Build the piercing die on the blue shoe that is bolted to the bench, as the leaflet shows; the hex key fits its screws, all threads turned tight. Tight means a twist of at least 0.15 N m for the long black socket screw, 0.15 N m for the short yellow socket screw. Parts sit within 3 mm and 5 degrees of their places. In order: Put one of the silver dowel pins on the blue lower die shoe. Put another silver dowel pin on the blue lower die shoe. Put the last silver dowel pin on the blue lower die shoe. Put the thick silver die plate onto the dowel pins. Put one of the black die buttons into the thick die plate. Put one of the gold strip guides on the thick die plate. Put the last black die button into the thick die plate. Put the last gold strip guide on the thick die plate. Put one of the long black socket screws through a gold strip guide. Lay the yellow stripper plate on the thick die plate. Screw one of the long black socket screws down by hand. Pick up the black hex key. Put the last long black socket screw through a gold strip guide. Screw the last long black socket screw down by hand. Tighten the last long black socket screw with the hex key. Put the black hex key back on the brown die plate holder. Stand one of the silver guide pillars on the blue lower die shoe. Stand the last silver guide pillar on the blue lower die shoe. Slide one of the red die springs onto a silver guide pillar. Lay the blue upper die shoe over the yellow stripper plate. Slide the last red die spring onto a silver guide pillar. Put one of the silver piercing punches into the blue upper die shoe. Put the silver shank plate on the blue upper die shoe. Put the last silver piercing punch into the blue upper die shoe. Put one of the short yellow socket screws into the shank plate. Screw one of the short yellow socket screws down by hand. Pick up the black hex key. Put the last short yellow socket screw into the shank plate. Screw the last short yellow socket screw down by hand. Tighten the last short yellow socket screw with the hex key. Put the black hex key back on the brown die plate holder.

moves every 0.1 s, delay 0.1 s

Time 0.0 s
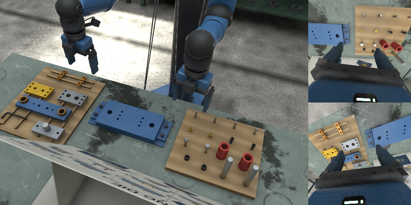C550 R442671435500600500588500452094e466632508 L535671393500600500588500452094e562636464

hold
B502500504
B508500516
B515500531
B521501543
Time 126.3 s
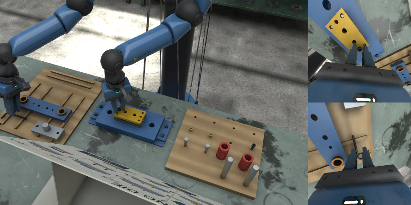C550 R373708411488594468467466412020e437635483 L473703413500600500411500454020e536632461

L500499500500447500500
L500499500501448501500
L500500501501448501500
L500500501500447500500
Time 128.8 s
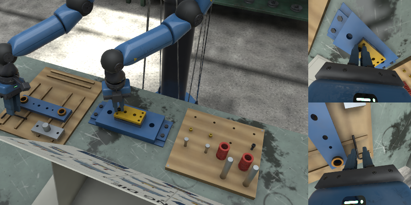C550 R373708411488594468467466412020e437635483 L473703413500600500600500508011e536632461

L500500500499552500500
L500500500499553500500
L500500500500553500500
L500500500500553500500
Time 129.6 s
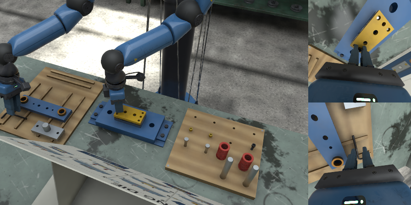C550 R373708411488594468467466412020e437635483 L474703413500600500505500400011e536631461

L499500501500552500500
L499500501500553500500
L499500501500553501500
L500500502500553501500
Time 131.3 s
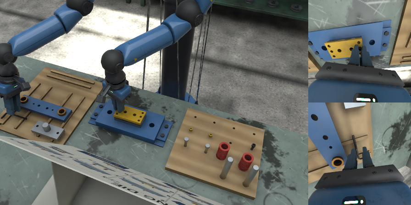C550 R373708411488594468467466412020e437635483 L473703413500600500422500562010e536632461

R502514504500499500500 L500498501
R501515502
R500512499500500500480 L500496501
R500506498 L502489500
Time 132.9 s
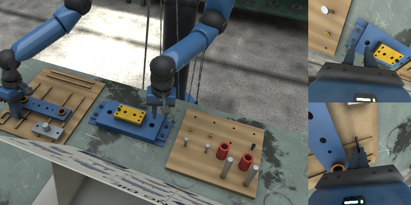C550 R373714412488594468468465412006e435633482 L514699401500600500400500502029e560644466

L548503485500478500500
L548502485500477500500
L548502485500476499500
L548502485500476499500
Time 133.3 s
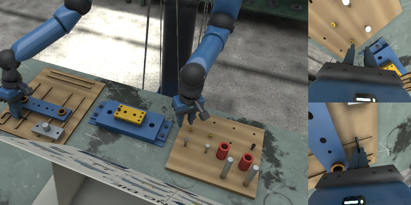C550 R373714412488594468468465412006e435633482 L536700394499600501405499467029e568645467

L548502485500477499500
L548502485500477499500
L548501485499476499500
L548501484499476499500
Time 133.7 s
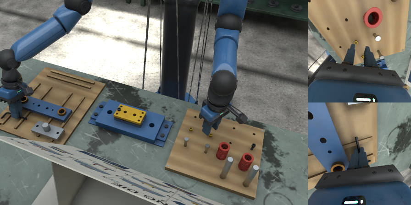C550 R373714412488594468468465412006e435633482 L558701388500600501424500435029e574645465

L548502485500476500500
L547502486500477500500
L544502486500479499500
L535501489500483499500
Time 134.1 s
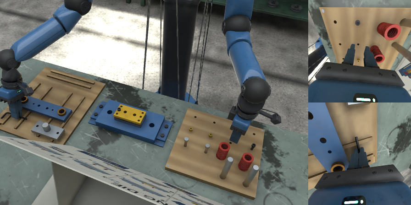C550 R373714412488594468468465412006e435633482 L579702381499600500453500412029e580644461

L526500492500487499500
L516500495500492499500
L508500497500496500500
L504500499500498500500
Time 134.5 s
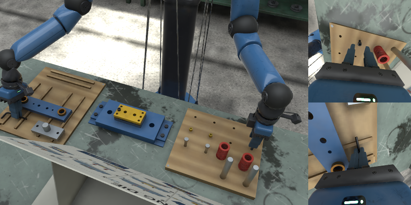C550 R373714412488594468468466412006e435633482 L592703377500600501472501404029e584642457

hold
L500500500
hold
hold
R500490500 L501506500499499500500
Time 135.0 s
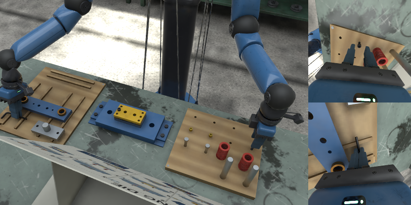C550 R373714412488594468468465412006e435633482 L593703377500600501474501404029e584642456

R500478501 L502512501
R499467500 L501512502
R501463500 L501510501500500500470
R504468501500497500500 L501506500
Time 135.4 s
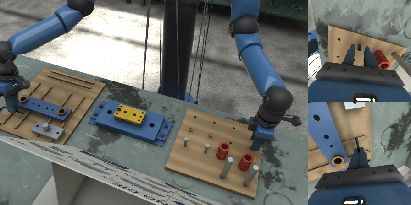C550 R373704412488594468468466412006e437635484 L593707377500600500474500403029e584642457

R507476502500494501500
R510486504500487502500 L500500500
R515493505501479504500
R521496507501473505500 L499501501
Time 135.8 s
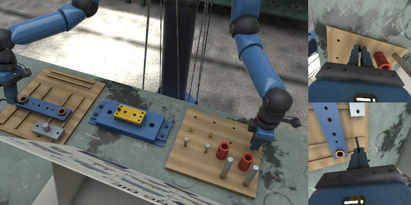C550 R377695413491594467483465408006e440638487 L593708377500600500474500403012e584642456

R526496509501468505500
R528496510501466505500
R528496510501466506500
R527496510501465506500
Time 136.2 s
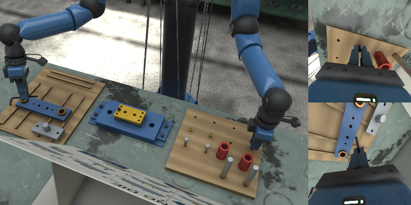C550 R388693417499594465531467411006e446642492 L593708377500600499474500403012e584642457

R527496510501465506500
R527496511500466506500
R527496510498466506500
R528496509496465506500
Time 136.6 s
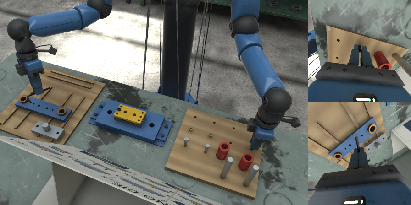C550 R400691422508594467575473440006e451645496 L593708377500600500474500403012e584642457

R528496509495466505500
R527496510495466505500
R526496510494466505500
R527496510494465505500
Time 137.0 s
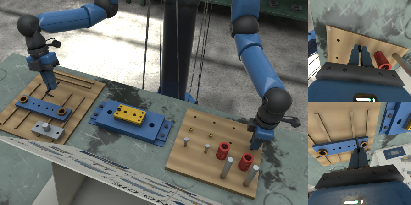C550 R413689426518593467597478489005e457647501 L593708377500600499474500403012e584642457

R527496510494465506500
R527496510494466506500
R527496510493466505500
R526496509491467505500
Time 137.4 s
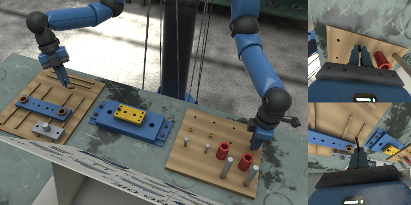C550 R425687431526592470590488541005e462649506 L593708377500600500474500403012e584642457

R526496509489468505500
R526495510488468505500
R526495510487467505500
R526496509488467504500
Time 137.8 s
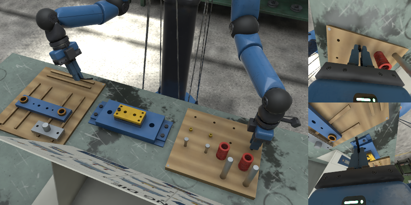C550 R436685435534589470559505581005e467650511 L593708377500600500474500403012e584642457

R526496509488468504500
R524496509488470504500
R522497509490472504500
R517497507492479503500
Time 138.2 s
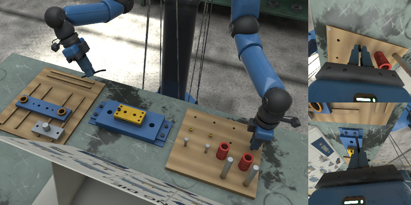C550 R447684440543586472514524596005e472651516 L593708377500600500474500403012e584642457

R511498504495486502500
R505499502497493501500
hold
hold
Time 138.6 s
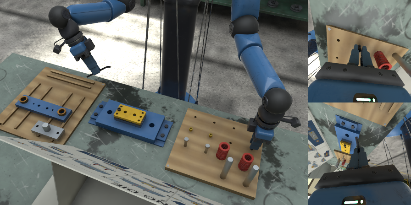C550 R452683441545585474496531595005e473651517 L593708377500600500474500403012e584642457

hold
L500490500
L500480501
L497475501500499500500
L491476502500497500500
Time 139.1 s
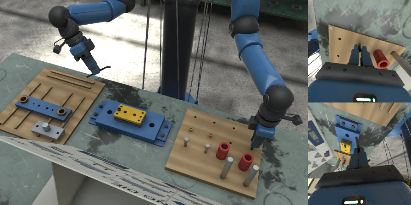C550 R452683441545585474496531595005e473651517 L593704377500600500474500403012e584642457

L482484504500491500500
L473492507500483500500
L463496510500478500500
L456497513500475501500
